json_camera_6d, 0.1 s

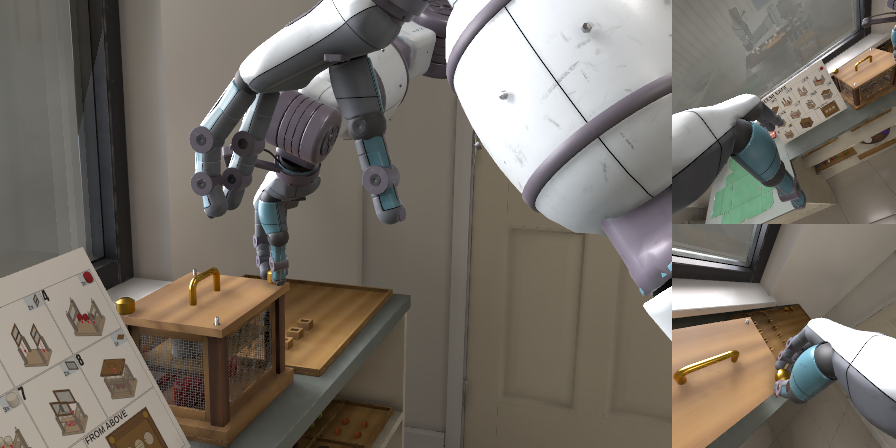R -91 68 1265, 0 98 18, -23 -17 96, 17, tips 21 37 153, 34 74 154, 9 76 154. L -26 -22 677, 0 98 22, 94 7 -32, 119, tips 21 14 152, 30 -130 154, 6 -130 154. Base. Camera 543, 0 -97 -23
{"right": {"position": [-0.091, 0.068, 1.265], "rotation": [-0.974, 0.043, -0.224, -0.229, -0.174, 0.958], "gripper": 0.017, "thumb": [0.021, 0.037, 0.153], "index": [0.034, 0.074, 0.154], "middle": [0.009, 0.076, 0.154]}, "left": {"position": [-0.026, -0.022, 0.677], "rotation": [0.329, -0.204, 0.922, 0.944, 0.074, -0.321], "gripper": 0.119, "thumb": [0.021, 0.014, 0.152], "index": [0.030, -0.130, 0.154], "middle": [0.006, -0.130, 0.154]}, "base": [0.000, 0.000, 0.000]}

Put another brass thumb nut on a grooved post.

{"right": {"position": [-0.092, 0.068, 1.265], "rotation": [-0.992, -0.030, 0.123, 0.127, -0.193, 0.973], "gripper": 0.002, "thumb": [0.024, 0.046, 0.151], "index": [0.032, 0.067, 0.153], "middle": [0.009, 0.074, 0.154]}, "left": {"position": [-0.026, -0.021, 0.678], "rotation": [0.329, -0.206, 0.921, 0.944, 0.075, -0.321], "gripper": 0.119, "thumb": [0.021, 0.014, 0.152], "index": [0.030, -0.130, 0.154], "middle": [0.006, -0.130, 0.154]}, "base": [0.000, 0.000, 0.000]}
